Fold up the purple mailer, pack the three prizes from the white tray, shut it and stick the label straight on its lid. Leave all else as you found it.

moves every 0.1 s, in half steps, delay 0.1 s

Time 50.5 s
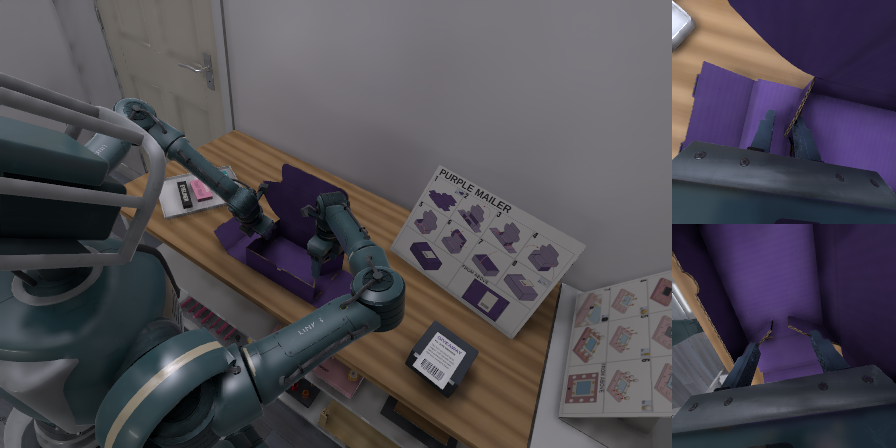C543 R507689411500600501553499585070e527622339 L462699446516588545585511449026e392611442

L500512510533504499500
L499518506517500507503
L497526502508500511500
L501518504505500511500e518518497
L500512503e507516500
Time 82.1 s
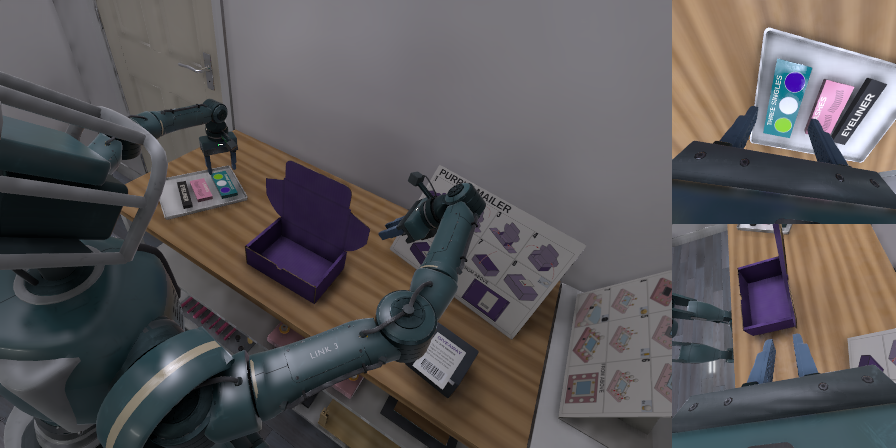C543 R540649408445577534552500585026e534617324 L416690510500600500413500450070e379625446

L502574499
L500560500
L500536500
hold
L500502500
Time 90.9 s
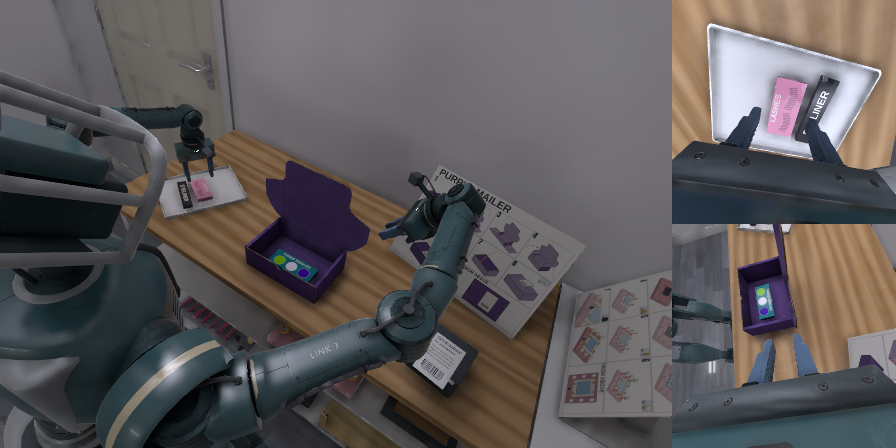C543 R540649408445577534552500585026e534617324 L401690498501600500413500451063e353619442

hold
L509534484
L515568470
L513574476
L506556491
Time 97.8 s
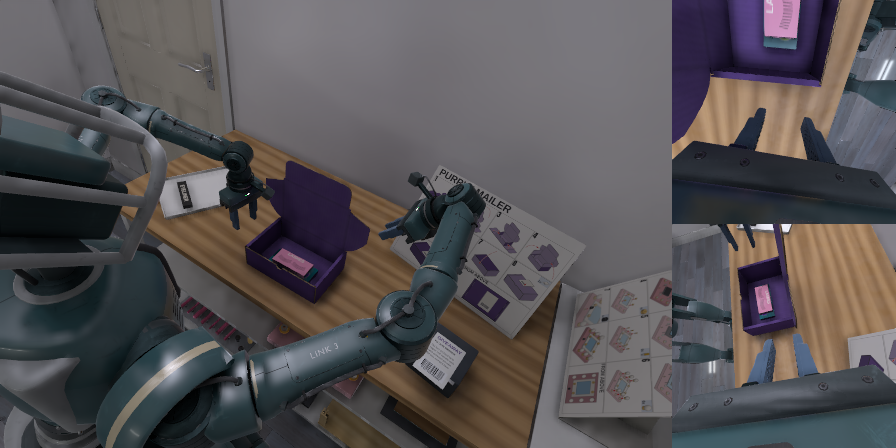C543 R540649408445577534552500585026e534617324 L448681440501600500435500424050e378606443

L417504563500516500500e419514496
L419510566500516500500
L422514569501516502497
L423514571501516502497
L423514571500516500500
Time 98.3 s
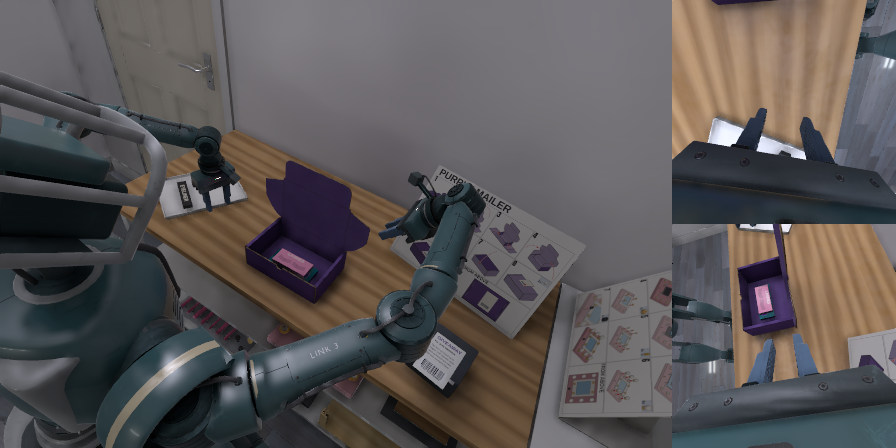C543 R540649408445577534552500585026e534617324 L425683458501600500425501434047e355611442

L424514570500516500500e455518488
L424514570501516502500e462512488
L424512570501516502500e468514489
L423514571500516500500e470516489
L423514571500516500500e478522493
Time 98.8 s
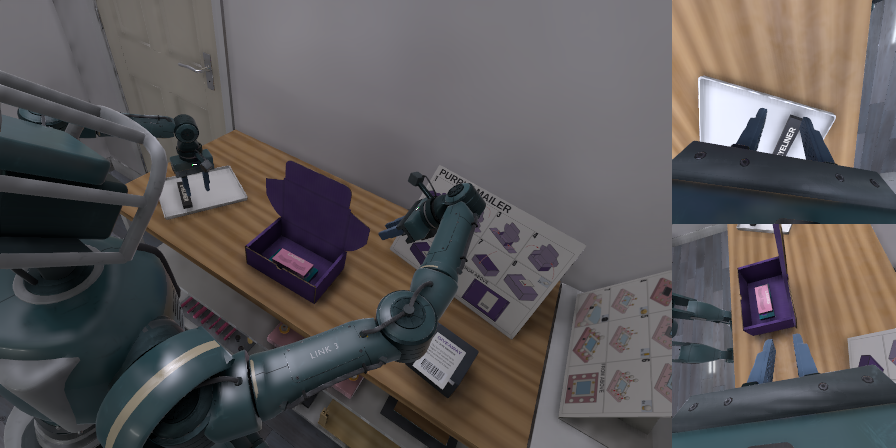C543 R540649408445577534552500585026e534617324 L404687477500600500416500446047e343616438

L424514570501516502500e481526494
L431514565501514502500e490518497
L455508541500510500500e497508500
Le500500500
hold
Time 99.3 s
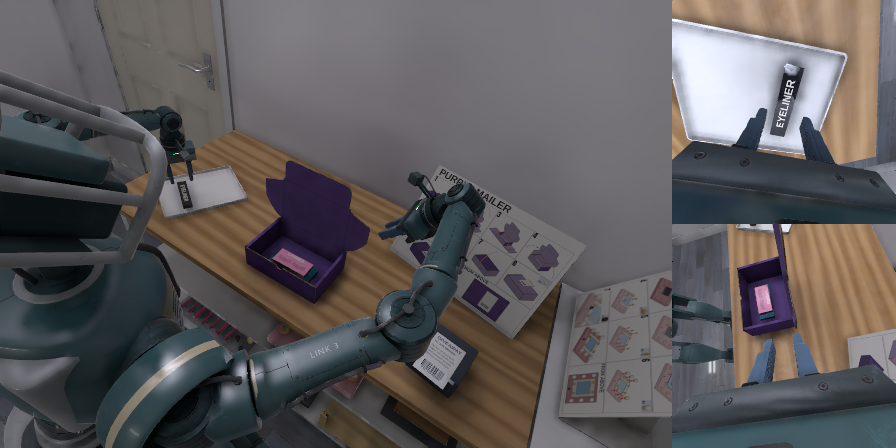C543 R540649408445577534552500585026e534617324 L387690492500600499410500457047e339621437

L503500500
hold
L500506500
L500536497
L499568498
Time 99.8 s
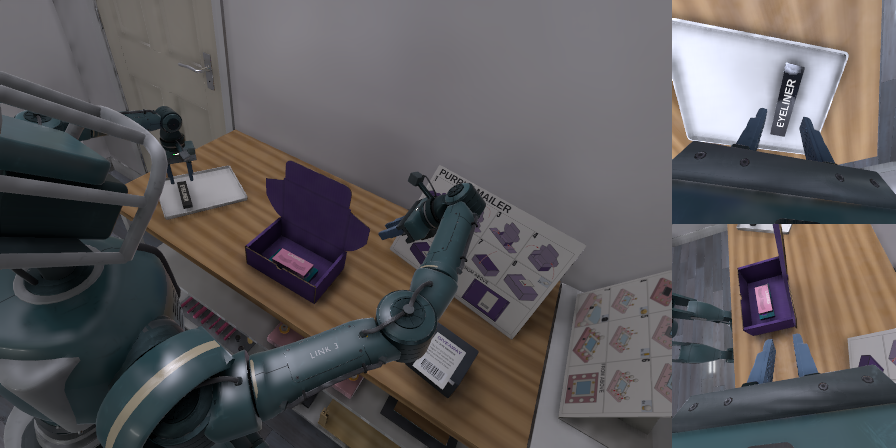C543 R540649408445577534552500585026e534617324 L388691492500600500410500457047e339621437

L499570498
L500554500
L500528500
L500510500
hold
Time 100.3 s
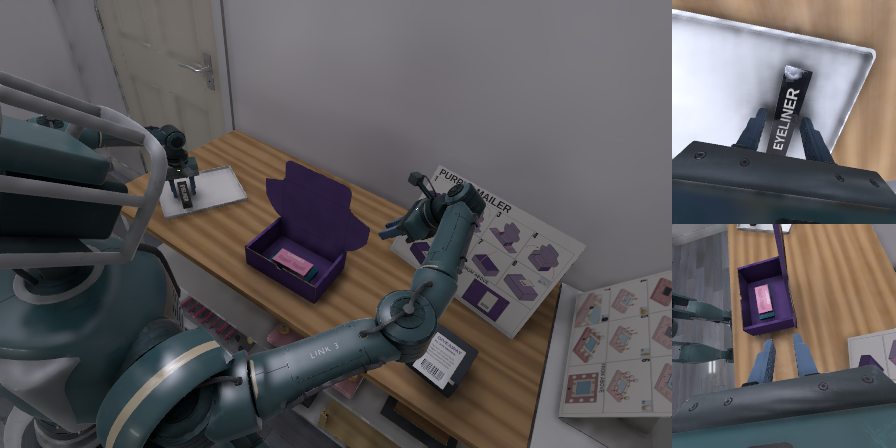C543 R540649408445577534552500585026e534617324 L387705492500600500410500457047e341625438

L500500500500500500497
hold
hold
L500500500500500500497
hold
L500500500500500500497
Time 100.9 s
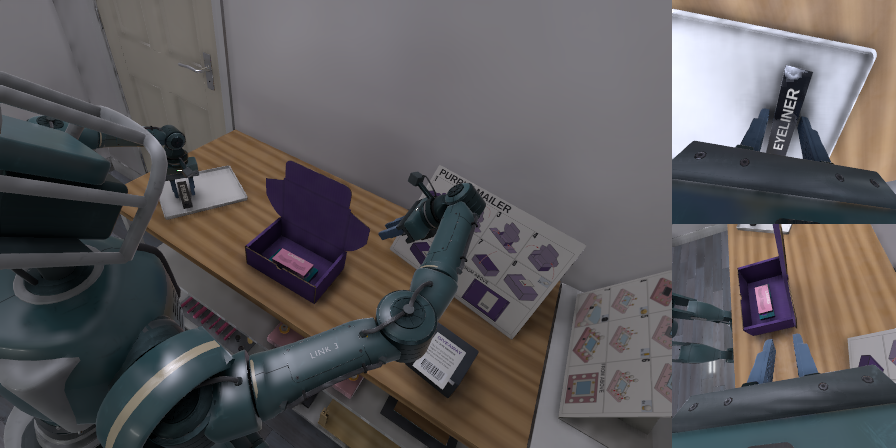C543 R540649408445577534552500585026e534617324 L387705492500600500410500457041e341625438

hold
L500500500500500500497
hold
L500500500500500500497
hold
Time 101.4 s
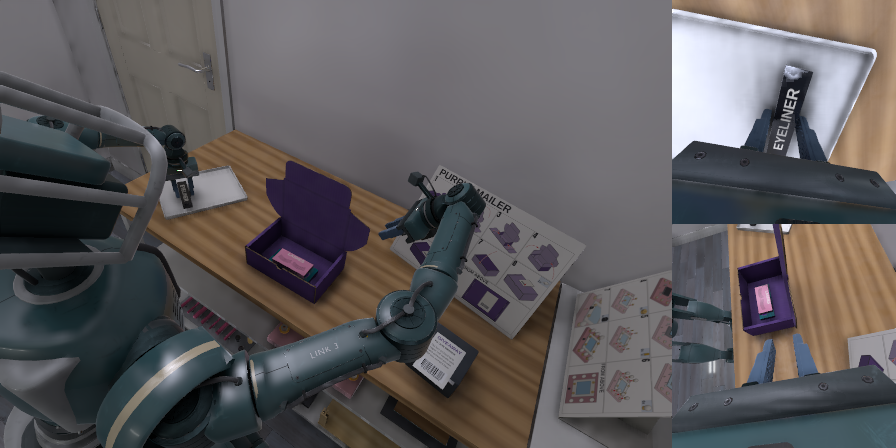C543 R540649408445577534552500585026e534617324 L387705492500600500410500457032e341625438

L500500500500500500497
hold
L500500500500500500497
hold
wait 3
L502456499
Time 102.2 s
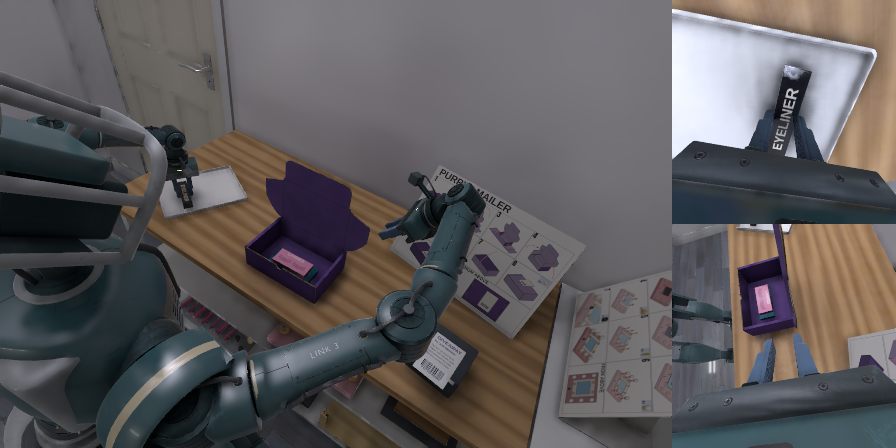C543 R540649408445577534552500585026e534617324 L387705492500600500410500456029e341625438

L505414494500498500500e483474490
L526408477502494499500e486470490
L545430456500490500500
L562458442498486501500
L573478434500484500500
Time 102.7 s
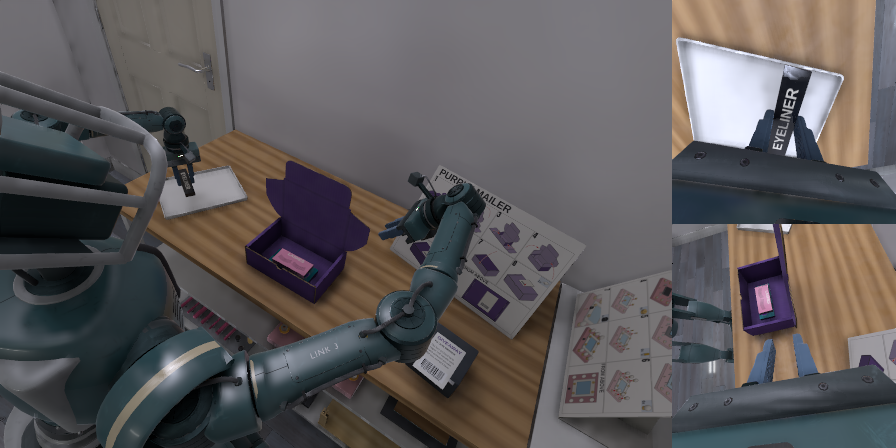C543 R540649408445577534552500585026e534617324 L394687485501600500413501452029e338620437

L577488429500484500500
L579488428500484500500e534482513
L579488428500484500500e539478514
L577488429499484498500e545482515
L577490429497484500500e552480515
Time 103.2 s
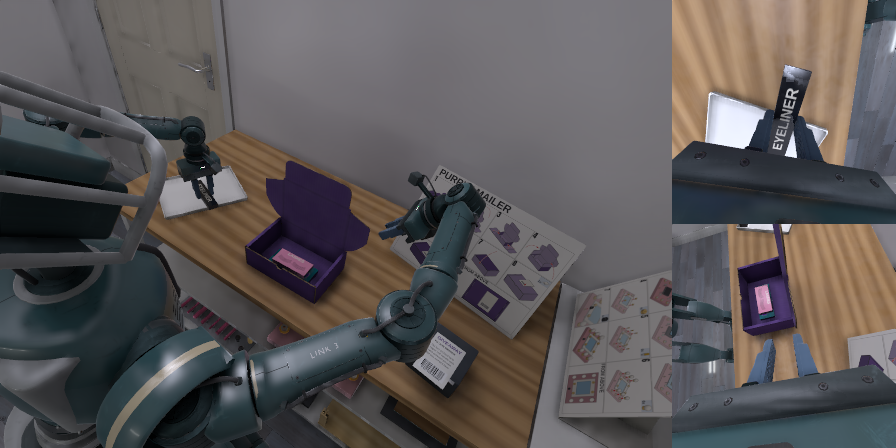C543 R540648408445577534552500585026e534617324 L416683466500600501421501439029e346616439

L577490429498484501500
L578488431500484500500
L578490431499484498500
L581492434499484498500e576480508
L584494439500484500500e586478504
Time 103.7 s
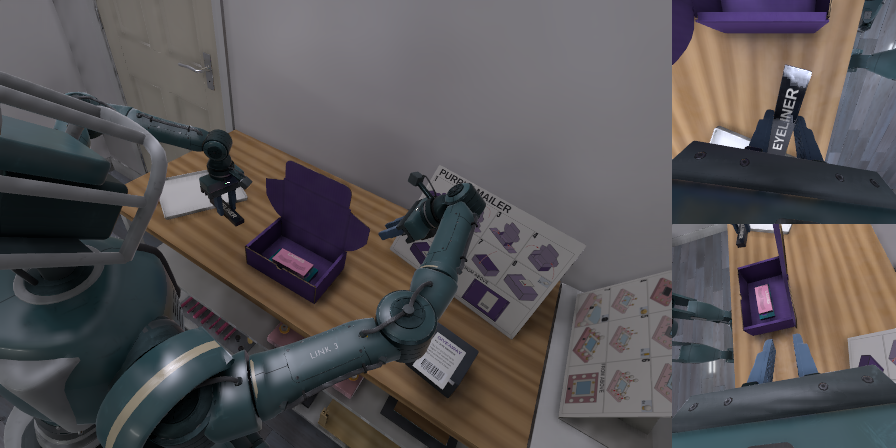C543 R540649408445577534552500585026e534617324 L437680447500600500431500428029e362611443

L589496445500486500500e592484499
L592500450499488498500e596492494
L594500453499488498500e597496488
L596502455500488500500e598500483
L596504455502490499500e598502476
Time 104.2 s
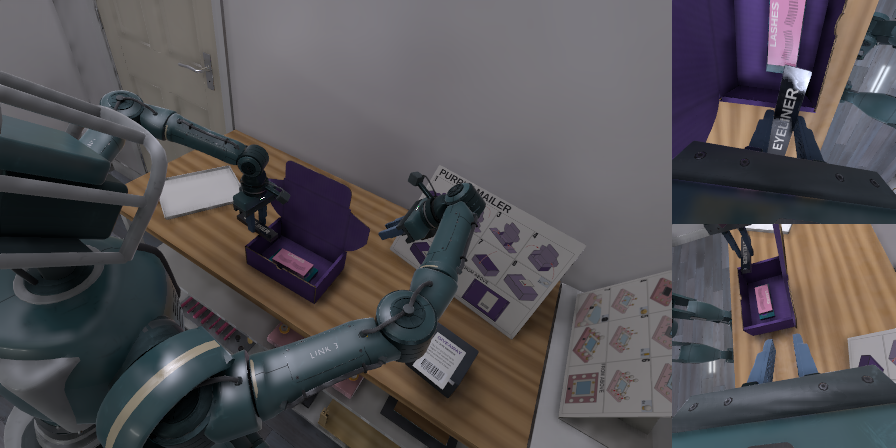C543 R540649408445577534552500585026e534617324 L462680433500600500440500420029e387607442

L594506456502490499500e593504469
L589516460499490498500
L580532464499492498500
L548564478
L517584493502498499500e527544493
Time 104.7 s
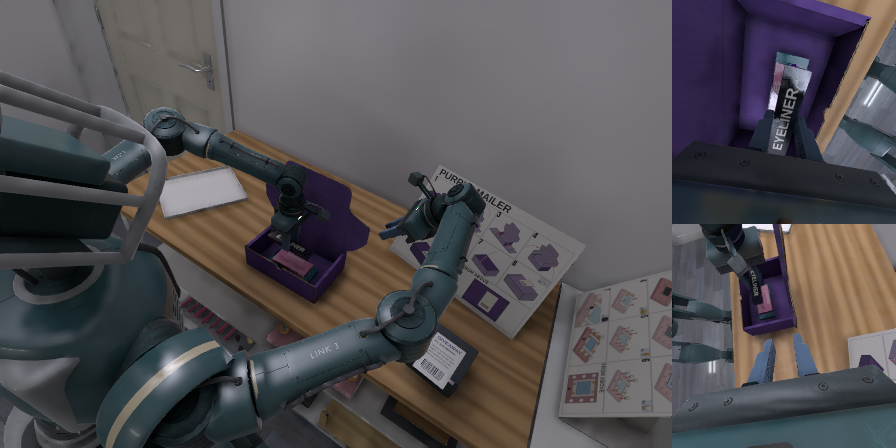C543 R540649408445577534552500585026e534617324 L486688422500600500448500415029e415613433

L500572500e512534499
L498542501e503518500
L500518503
L500506500499500498516
hold
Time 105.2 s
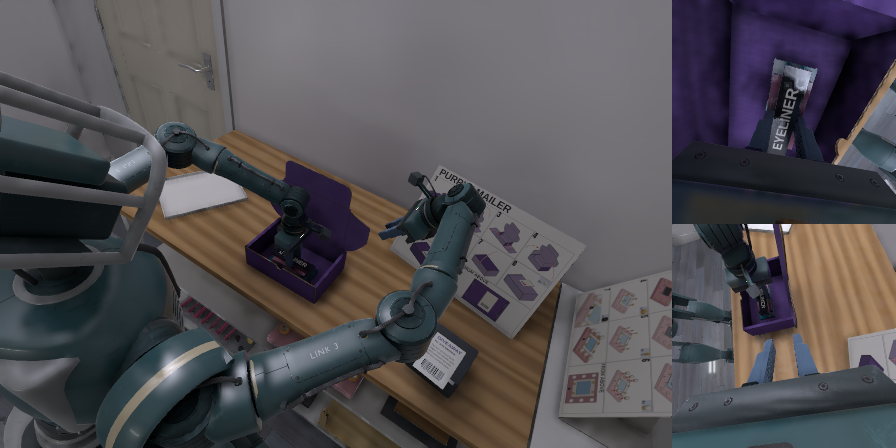C543 R540648408445577534552500585026e534617324 L486698422500600500448500415029e417618433

L500502500500500500500
L500500503
hold
hold
hold
L486458505
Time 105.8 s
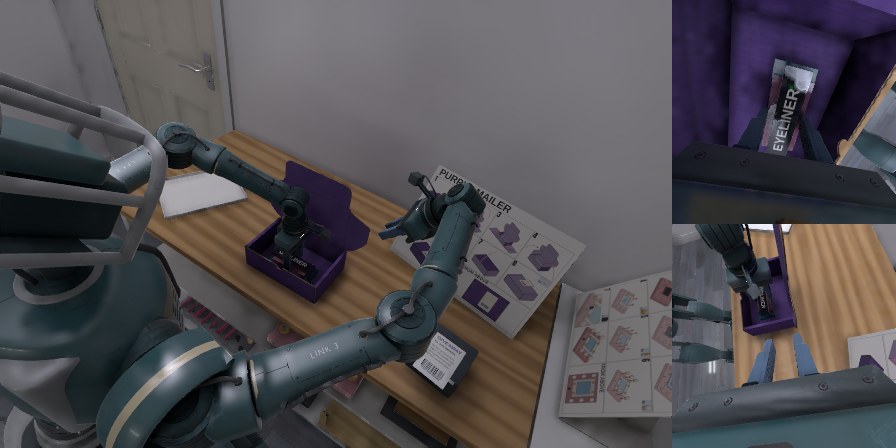C543 R540649408445577534552500585026e534617324 L486699422500600500448500415045e417619433

L470418513499500498497
L460406523495500493500e434448524
L454418532491500487497e416460530
L448432541484500477500e387482537
L443442547478500469497e365504538
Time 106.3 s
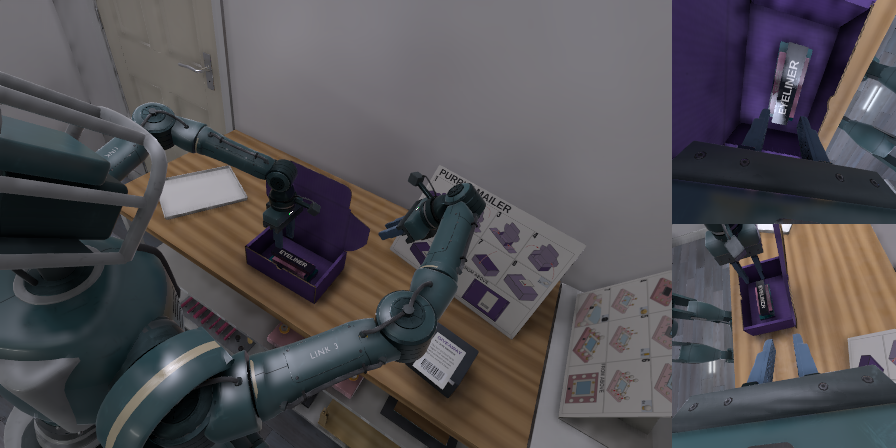C543 R540649408445577534552500585026e534617324 L478681427506600497448501414039e403609438

L439448552476500466500e361518529
L439448552475500464497e369524516
L439448552475500464500
L440448554478500464497
L450450564480500468500
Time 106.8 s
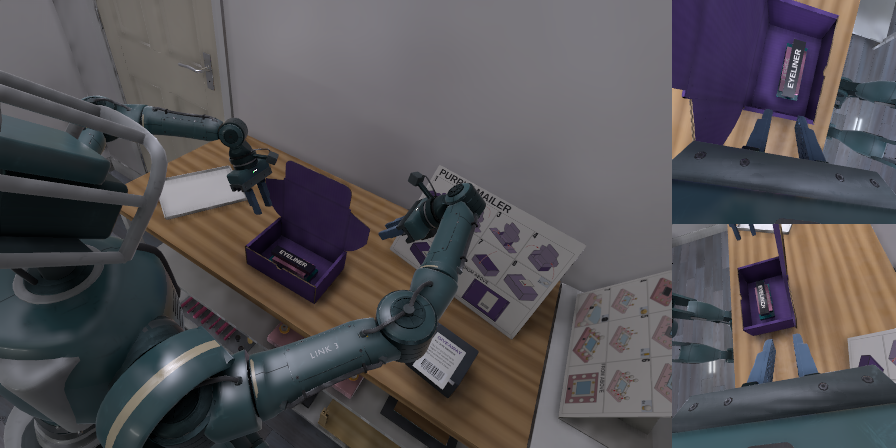C543 R540649408445577534552500585026e534617324 L462665440537590477448499414033e367614444

R501504504 L462454575482500474497
R498522528498500501500 L488464587489500484500
R492542552 L510480591495500493500
R481550550498500501500 L528508561e550498509
R471550532 L539534524
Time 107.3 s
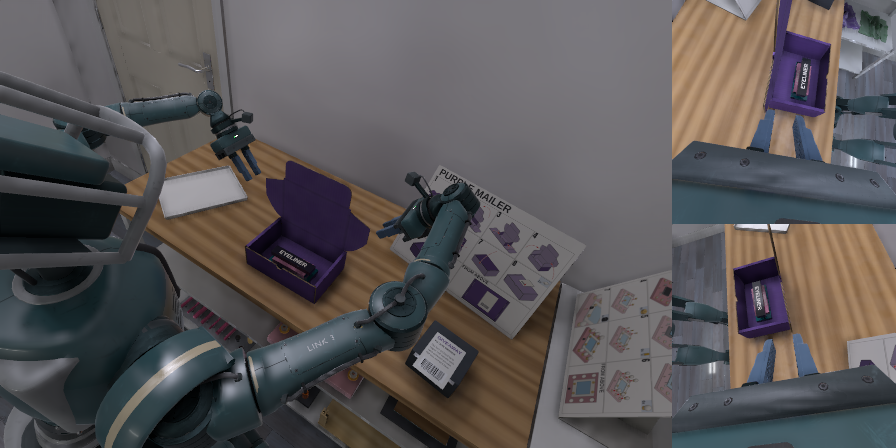C543 R539653413445577533552501585026e531619331 L455655462555576466448499415027e360620444

R468548520500500500500 L543546495
R469544519500500500497e501516504 L539552482500500500497
R480528514e498504501 L524534486
R492510506500500500497 L507512493502500499497
R499500498500500500497 L500502497
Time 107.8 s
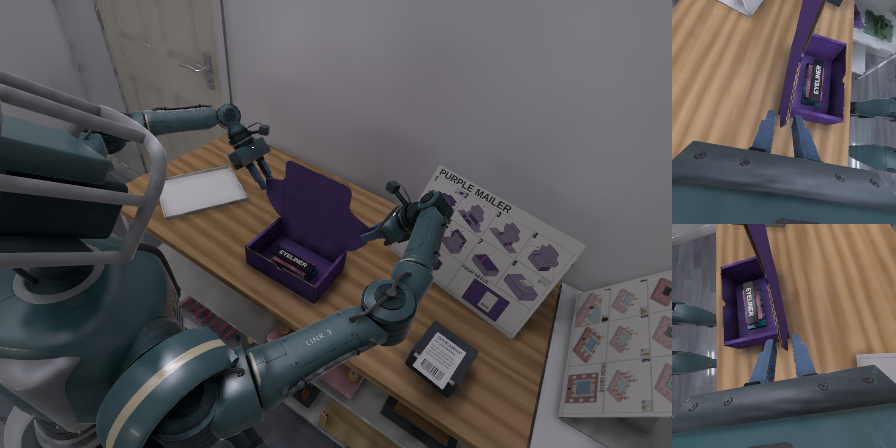C543 R532665420444576532552501586023e530624334 L464665462554576465448498415024e368623446

L500500500500498500497
R500500500500500500497
L500500500500500500497
R500500500500500500497
L500500500500500500497
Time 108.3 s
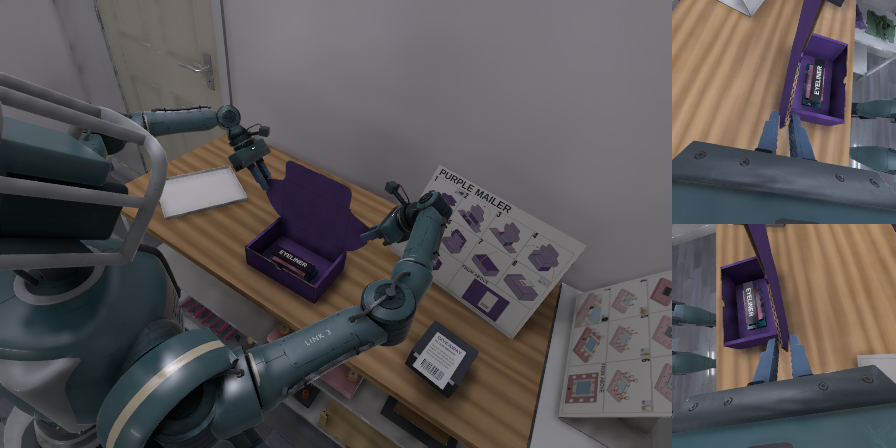C543 R532665420444576532552501586017e530624334 L464665462555576466448499414015e368623446

R500500500500500500497
R500500500 L500500500500500500497
R500500500500500500497
L500500500500500500497
R500500500500500500497
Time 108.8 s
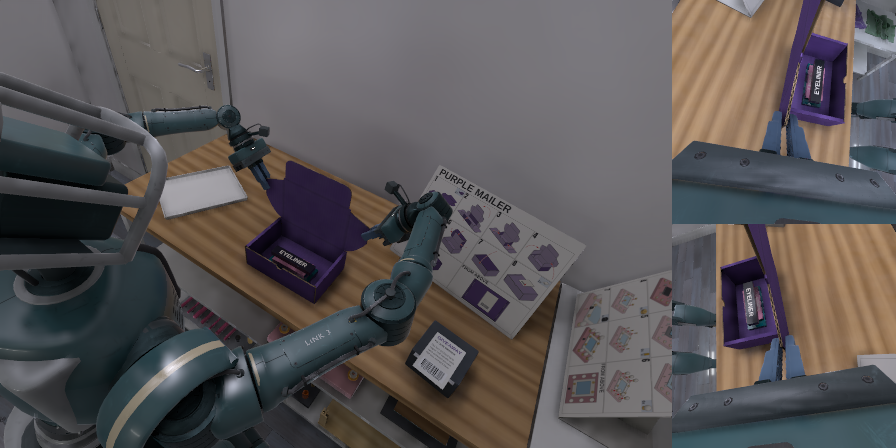C543 R532665420444576532552501586006e530624334 L464665462555576466448499414005e368623446

L500500500500500500497
hold
hold
L500500500500500500507
R500500500500500500507
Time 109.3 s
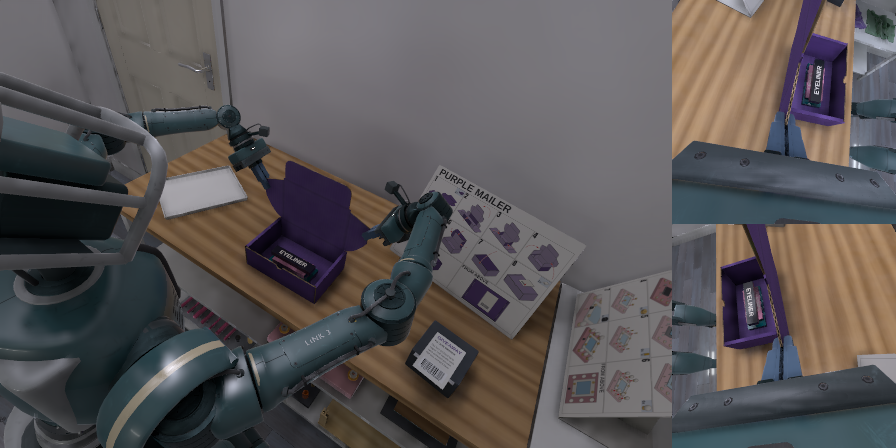C543 R532665420444576532552502586002e530624334 L464665462555576466448499414002e368623446

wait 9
R500498500
hold
hold
hold
R499498498500504500500 L500500500500496500500
R495498493500520500500 L495500493501480502500
R490500485502538499500 L491500484501462502500e451482493
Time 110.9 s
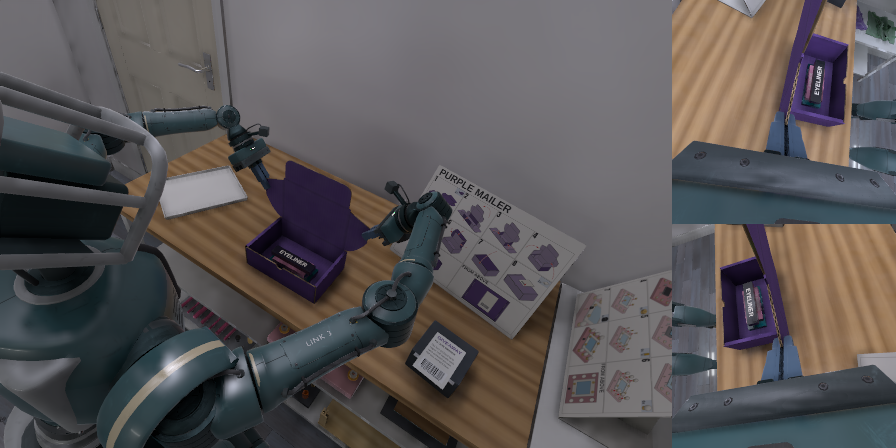C543 R532665420446577534554502584002e531624333 L464665462556576467451499413003e368623446

R483500480503552498500 L489502474503448500500e438476488
R478500479503558498500 L489502471503442498500e441478485
R476500480503556498500 L491504470503444498500e452474484
R476502483506554498500 L494504470504446495500e472474488
R475502486507550500500 L497504471504450495500
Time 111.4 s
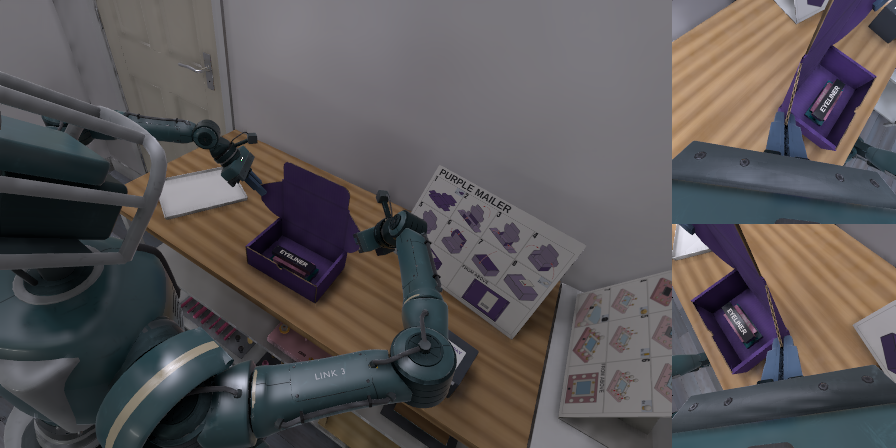C543 R527665415470576558587497549003e539618309 L462665455565576501497503400003e353617442

R475502488507546500500e493450473 L499506474502454496500
R475502493506544501500e489446488 L501506477502458496500e511510505
R475502493506542501500e492466496 L503506476503458493500e517528510
R477504494507540500500e500496500 L505508479503458493500e528528512
R477508494508540501500e505522504 L507508478504460492500e541516513
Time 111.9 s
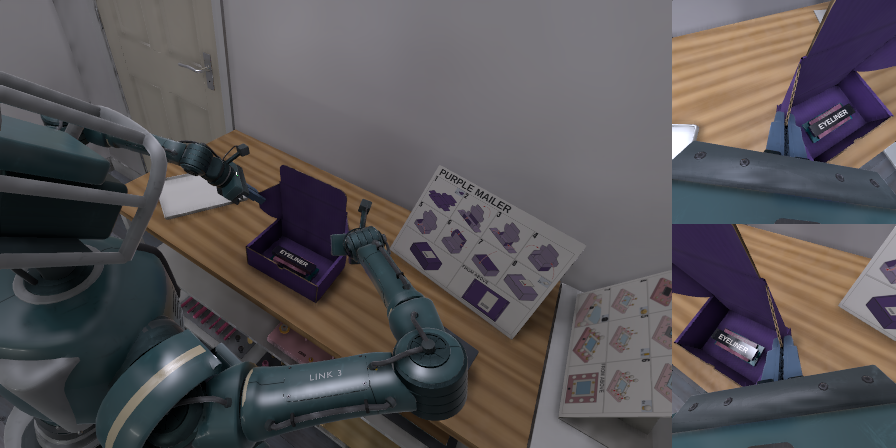C543 R520666411499572570599494509002e537607302 L461666448563571531539506408003e353617442

R478508496511542502500e508540514 L510508479504458492500
R474508498513552501500 L513510476504448488500
R471508501514558502500 L514512475504442485500
R472508502517556503500 L513512476505446482500
R477510502518546502500 L512512479507454483500
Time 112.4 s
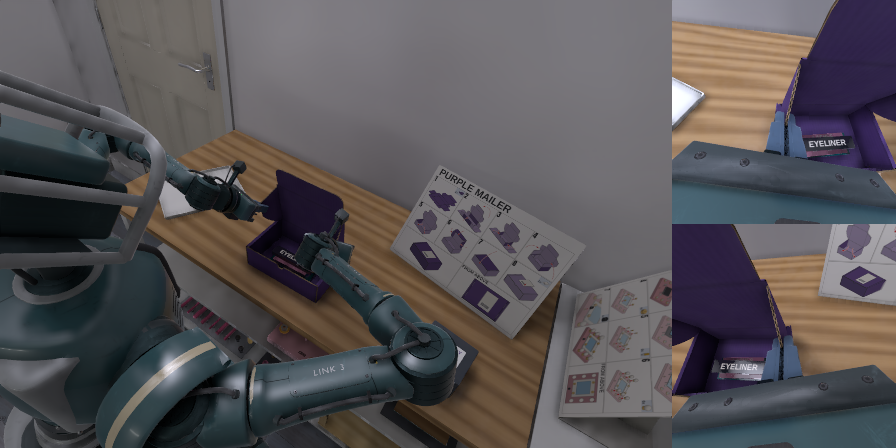C543 R513668410531563571593496463002e538615309 L464668441549562561576503435003e371621446

R483514497521530495500 L506516484513470484500
R488518489525514490500e494534526 L499520484519486485500e544522493
R490524485529506485500e498538514 L491526484525494483500e534528496
R491526484531502481500 L490530485528498481500
R491530484531500478500 L490532485532500480500
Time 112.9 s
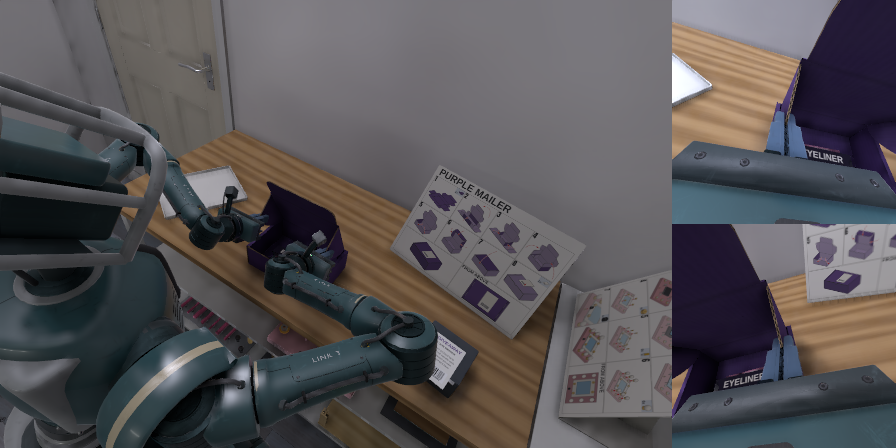C543 R509672408549542577584502445002e537624319 L464673436545542579587499451003e389628445

R492532486531500478500 L491534487532500480500
R493532490532500480500 L493534490532498480500
R494528492529500482500e485552518 L494532492529498482500
R497516495516500489500e489526515 L497520495516500489500
R499504498
